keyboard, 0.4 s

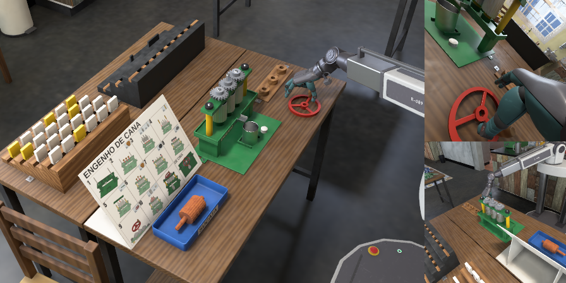R 346 1273 1538, 0 100 0, -96 0 29, 93, tips 15 -7 122, 24 101 120, 6 102 123, -9 32 78, -18 32 70. Base. Camera 1324, 0 70 71, 100 0 0

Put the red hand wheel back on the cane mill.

> a1 f28 x1
